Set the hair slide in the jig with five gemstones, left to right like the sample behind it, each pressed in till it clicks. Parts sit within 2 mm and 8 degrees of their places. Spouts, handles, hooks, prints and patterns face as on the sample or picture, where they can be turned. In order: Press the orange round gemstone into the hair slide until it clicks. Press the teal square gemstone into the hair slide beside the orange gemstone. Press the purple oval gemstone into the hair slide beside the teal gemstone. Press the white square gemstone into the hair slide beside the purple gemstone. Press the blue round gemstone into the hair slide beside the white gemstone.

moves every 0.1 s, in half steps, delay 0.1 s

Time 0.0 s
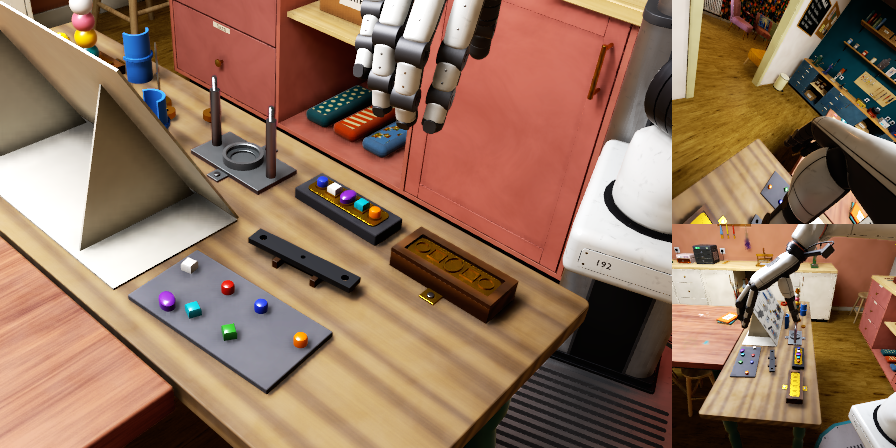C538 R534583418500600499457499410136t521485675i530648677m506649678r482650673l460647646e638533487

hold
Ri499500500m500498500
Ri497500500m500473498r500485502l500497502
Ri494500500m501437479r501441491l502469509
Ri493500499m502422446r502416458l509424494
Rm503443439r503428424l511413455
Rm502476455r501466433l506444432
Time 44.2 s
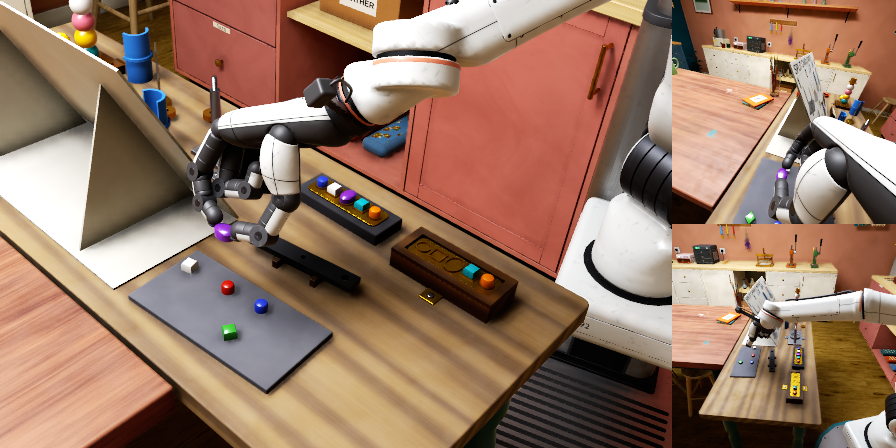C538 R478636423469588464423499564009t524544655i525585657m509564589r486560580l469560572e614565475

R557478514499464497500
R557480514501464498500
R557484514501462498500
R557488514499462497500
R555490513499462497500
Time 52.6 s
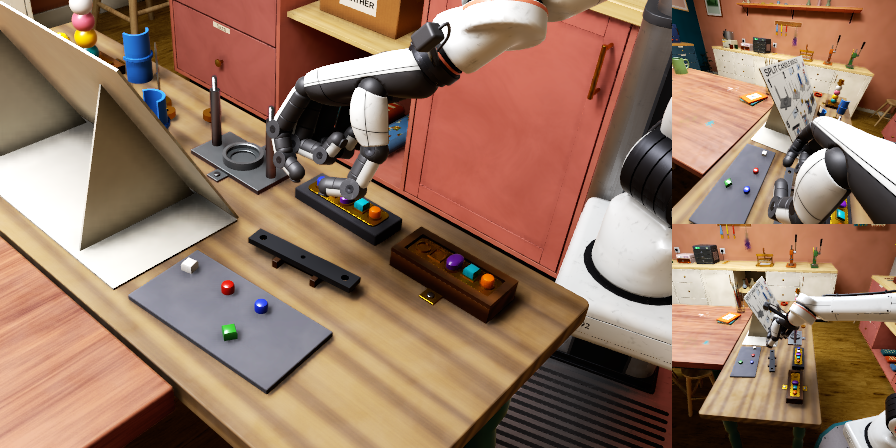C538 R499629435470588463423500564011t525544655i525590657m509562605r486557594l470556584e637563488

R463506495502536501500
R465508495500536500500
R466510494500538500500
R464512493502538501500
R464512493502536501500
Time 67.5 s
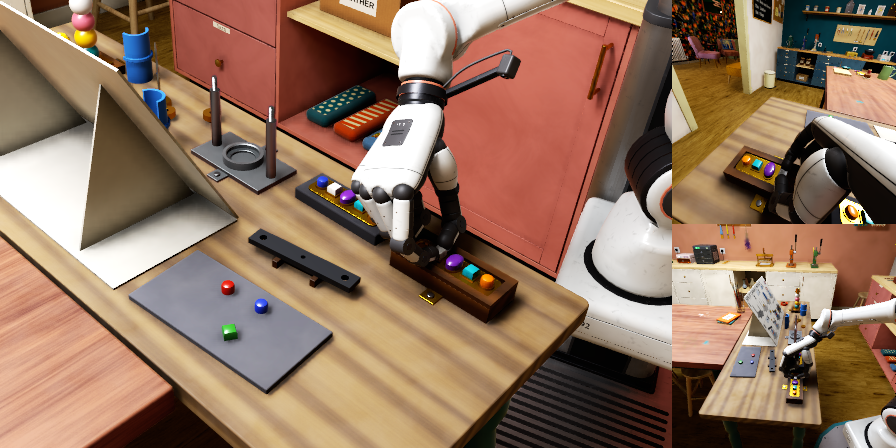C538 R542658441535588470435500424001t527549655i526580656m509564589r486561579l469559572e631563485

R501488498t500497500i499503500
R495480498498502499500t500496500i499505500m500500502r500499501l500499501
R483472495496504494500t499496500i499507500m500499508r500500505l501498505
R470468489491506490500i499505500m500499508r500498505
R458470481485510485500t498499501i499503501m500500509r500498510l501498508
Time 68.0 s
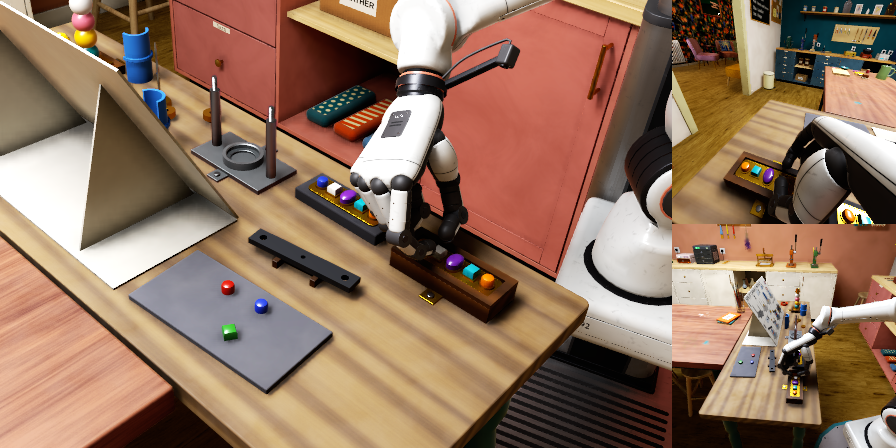C538 R540653440537587468434500425008t526545654i525586656m509563592r486560581l468558573e631563485

R451476478479512478500i500501501m500500508r500499506
R444486478476512476500m500500503r500500505l500500504
R437490474475516478500m500500503r500500503l501500502
R426492470479520482500m500500503l501500502
R418496464487522490500m500500503r500499502l501500502
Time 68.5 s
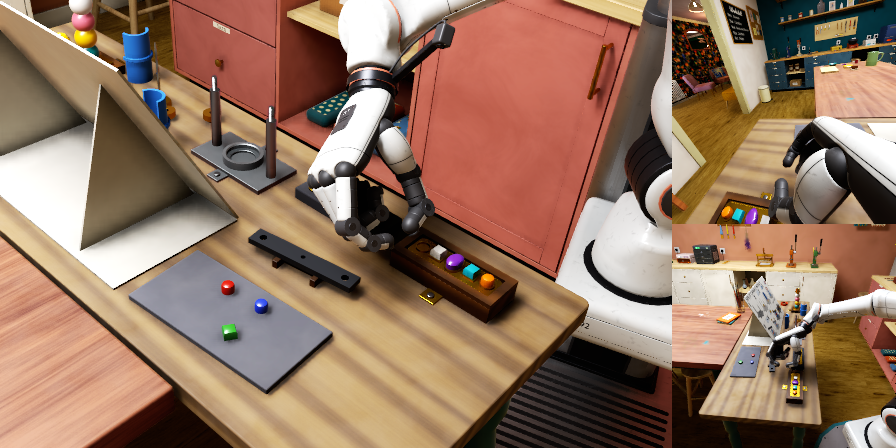C538 R527647433548571449426501432011t524544655i525589657m509563602r486559590l469556582e613565486

R417502461501522503500r500499502l501500502
R424504464516520514500m500499501
R437504470526518520500l500499501
R449508473531516524500
R458510477533514525500
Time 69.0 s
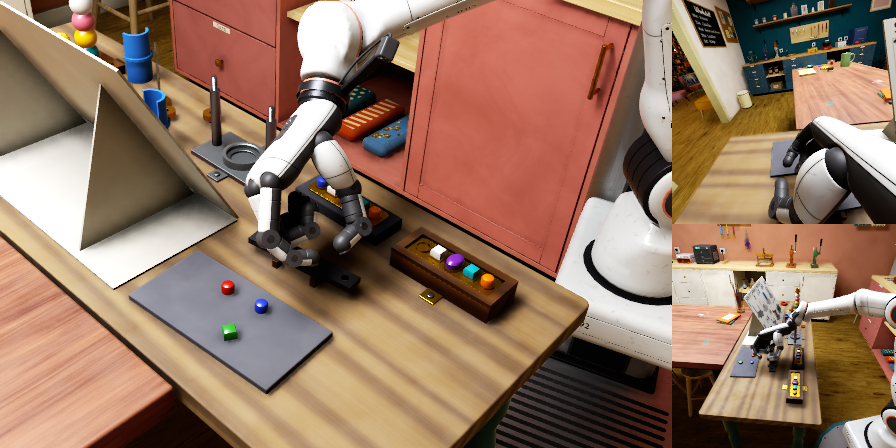C538 R505647423538575445416502445010t524544655i525589657m509562605r486557593l470556584e603567484

R461512480533512523500
R462518481531512520500
R464522482525510518500
R472526485519508513500
R478526490509506508500
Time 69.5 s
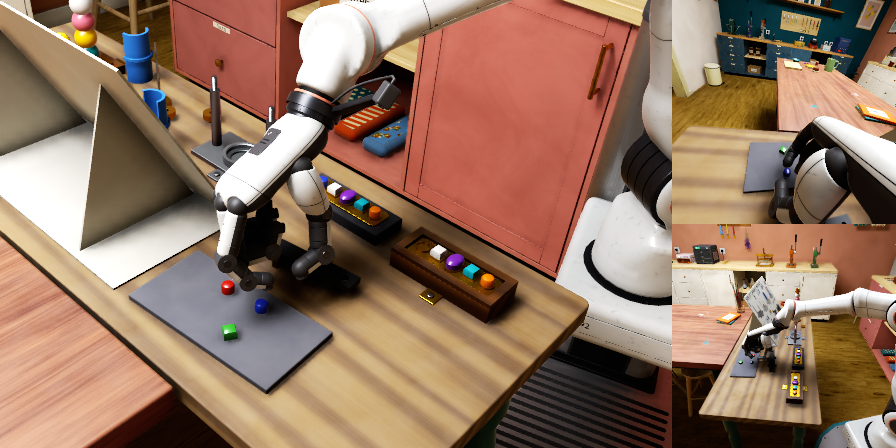C538 R493653419519592465411501454010t524544655i525589657m509561605r486557593l469555585e605567480

R487520494504502506500
R495510498
hold
hold
hold
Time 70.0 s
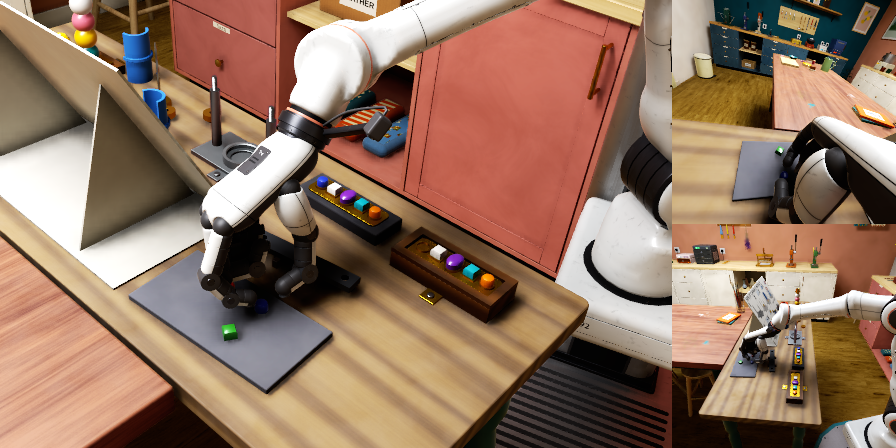C538 R489658418515594469410500456010t524544655i525589657m509561605r486557593l469555585e602568478

hold
hold
R497500501500502500500
R493502501
R491504500
R493504501
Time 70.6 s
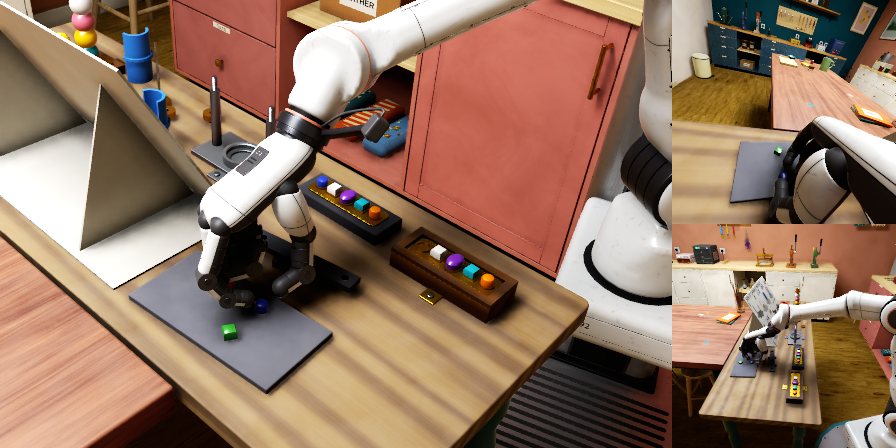C538 R488658418515594469410500457010t524544655i525589657m509561605r486557593l469555585e602568478

R497506501
R500508500
R502510501
R502510501
R502510501
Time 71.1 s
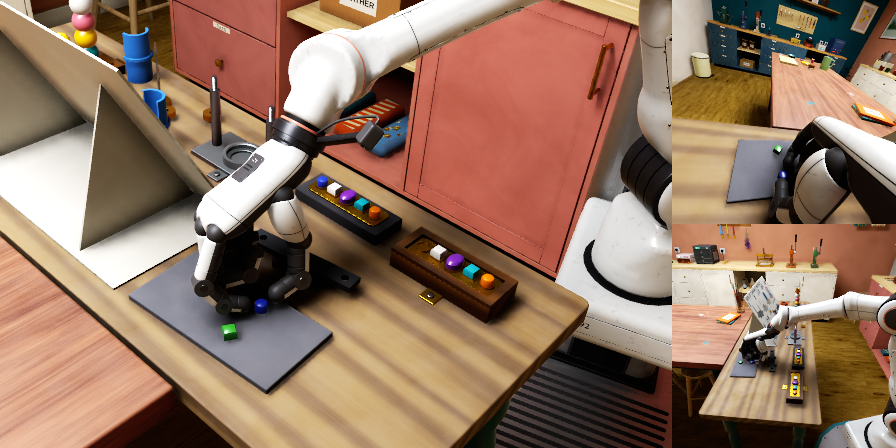C538 R487661418515594469410500457010t524544655i525589657m509561605r486557593l469555585e600569478

R502510501
R502510501
R502498501t500499500
hold
hold
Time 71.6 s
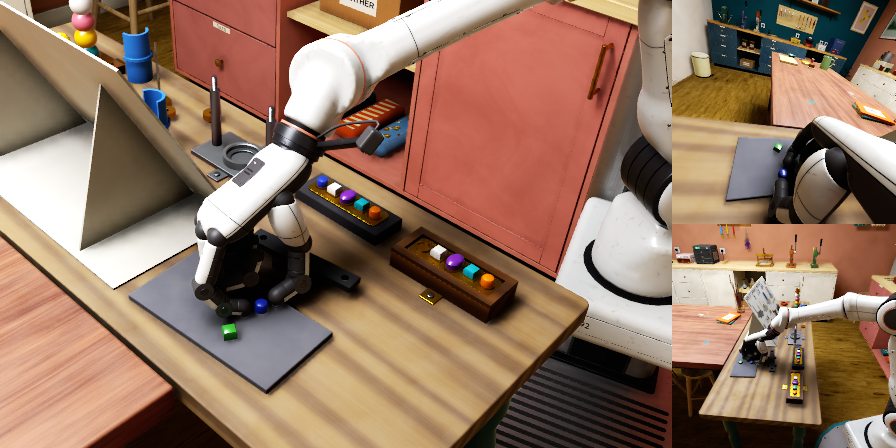C538 R487662418515594469410500457010t525544655i525589656m509561605r486557593l469555585e600569478

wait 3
R503494499
R503490499
hold
hold
R500498500
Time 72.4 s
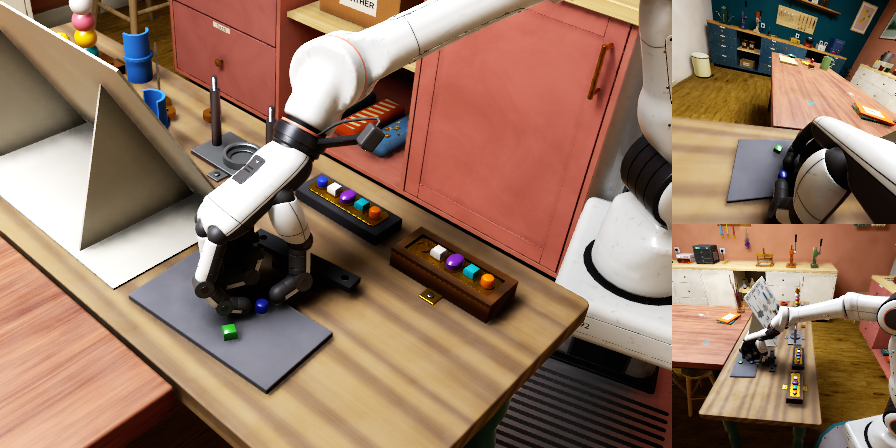C538 R487661418515594469410500457011t525544655i525589657m509561605r486557593l469555585e600568478

hold
Rt500503500i500497500
Rt500505500i500495500
R499498502
Rt500504500i501495500
Ri501495500
Rt500502500i501495500
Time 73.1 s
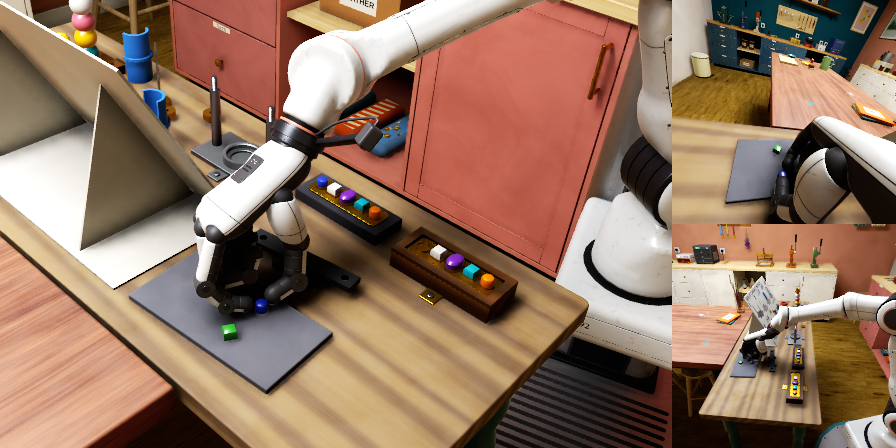C538 R487661418515594469410500457003t525548655i525584657m509561605r486557593l469555585e600569478

Rt499503500i500495500
Rt500499500i500499500
Rt500501498i500498498m500500499l501500499
Rt501503497i501496497m500500496r500501496l501501497
Ri500497498m500499495r500500496l501501496
